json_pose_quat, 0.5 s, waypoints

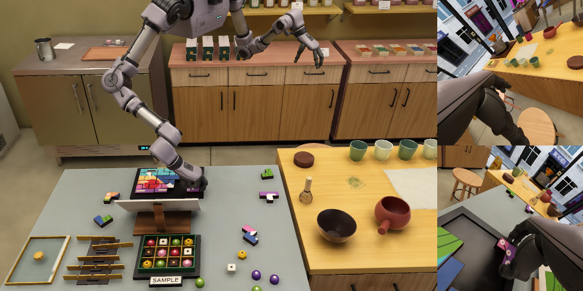R 311 -459 29, 0 0 -100, 81 59 0, 45, tips 14 16 124, 23 76 125, 5 77 126, -12 43 55, -28 40 51. L 419 321 311, 0 0 -100, -100 0 0, 96, tips 15 12 123, 26 -105 124, 5 -106 125, -16 -106 122, -40 -102 103. Base. Camera 995 -1250 953, -47 67 -57, 82 57 -1
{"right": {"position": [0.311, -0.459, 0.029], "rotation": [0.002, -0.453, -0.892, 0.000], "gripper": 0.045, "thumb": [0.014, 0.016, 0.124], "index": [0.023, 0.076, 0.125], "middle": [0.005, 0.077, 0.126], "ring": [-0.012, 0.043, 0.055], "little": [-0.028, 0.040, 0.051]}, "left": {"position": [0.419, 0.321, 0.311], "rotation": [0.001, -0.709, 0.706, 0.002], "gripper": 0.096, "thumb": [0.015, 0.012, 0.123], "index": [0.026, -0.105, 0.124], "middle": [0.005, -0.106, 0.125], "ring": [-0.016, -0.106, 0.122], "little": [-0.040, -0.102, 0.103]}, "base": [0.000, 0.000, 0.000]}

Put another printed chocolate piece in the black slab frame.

{"right": {"position": [0.312, -0.459, 0.028], "rotation": [0.001, -0.452, -0.892, 0.000], "gripper": 0.048, "thumb": [0.014, 0.015, 0.124], "index": [0.023, 0.078, 0.125], "middle": [0.005, 0.078, 0.126]}}
